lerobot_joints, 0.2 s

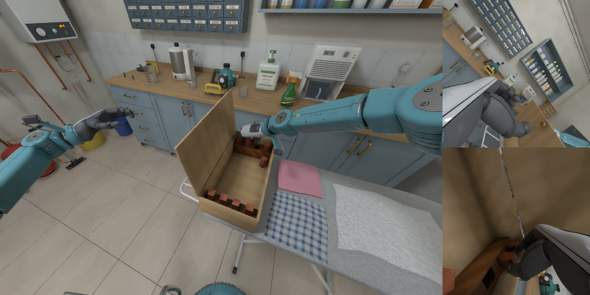R joints 111 13 -140 72 -7 5 86, 656 -63 973, 53 -5 -85, 20 98 7, 9, tips 15 30 124, 15 62 125, 7 45 63. L joints 24 58 -6 78 150 -60 9, 509 356 1147, -3 -99 13, -100 3 0, 47, tips 15 -16 124, 21 -78 126, 4 -78 125. Torso joints 335. Base. Head 6 43. Camera 141 8 1396, 73 7 -68, 10 -99 0
{"right_j1.pos": 111.1, "right_j2.pos": 13.1, "right_j3.pos": -140.3, "right_j4.pos": 72.0, "right_j5.pos": -7.0, "right_j6.pos": 5.2, "right_j7.pos": 85.6, "right_grip.pos": 9, "right_thumb_x.pos": 14.5, "right_thumb_y.pos": 30.0, "right_thumb_z.pos": 123.7, "right_index_x.pos": 15.3, "right_index_y.pos": 62.5, "right_index_z.pos": 125.4, "right_middle_x.pos": 6.6, "right_middle_y.pos": 44.6, "right_middle_z.pos": 62.6, "left_j1.pos": 24.5, "left_j2.pos": 57.9, "left_j3.pos": -6.2, "left_j4.pos": 78.5, "left_j5.pos": 150.0, "left_j6.pos": -60.4, "left_j7.pos": 9.1, "left_grip.pos": 49, "left_thumb_x.pos": 15.5, "left_thumb_y.pos": -16.0, "left_thumb_z.pos": 124.1, "left_index_x.pos": 21.0, "left_index_y.pos": -77.8, "left_index_z.pos": 125.5, "left_middle_x.pos": 4.2, "left_middle_y.pos": -77.5, "left_middle_z.pos": 125.4, "t1.pos": 335.1, "forward.pos": 0.0, "left.pos": 0.0, "turn_left.pos": 0.0, "pan.pos": 5.8, "tilt.pos": 43.1}

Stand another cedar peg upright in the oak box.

{"right_j1.pos": 111.2, "right_j2.pos": 13.1, "right_j3.pos": -140.4, "right_j4.pos": 72.0, "right_j5.pos": -7.0, "right_j6.pos": 5.2, "right_j7.pos": 85.6, "right_grip.pos": 9, "right_thumb_x.pos": 15.5, "right_thumb_y.pos": 29.0, "right_thumb_z.pos": 123.7, "right_index_x.pos": 15.3, "right_index_y.pos": 63.5, "right_index_z.pos": 125.4, "right_middle_x.pos": 6.6, "right_middle_y.pos": 44.7, "right_middle_z.pos": 62.7, "left_j1.pos": 24.4, "left_j2.pos": 57.9, "left_j3.pos": -6.2, "left_j4.pos": 78.5, "left_j5.pos": 150.0, "left_j6.pos": -60.4, "left_j7.pos": 9.1, "left_grip.pos": 48, "left_thumb_x.pos": 15.5, "left_thumb_y.pos": -15.6, "left_thumb_z.pos": 124.1, "left_index_x.pos": 20.9, "left_index_y.pos": -78.4, "left_index_z.pos": 125.1, "left_middle_x.pos": 4.2, "left_middle_y.pos": -77.4, "left_middle_z.pos": 125.4, "t1.pos": 335.1, "forward.pos": -0.1, "left.pos": -0.2, "turn_left.pos": 0.0, "pan.pos": 5.7, "tilt.pos": 43.1}
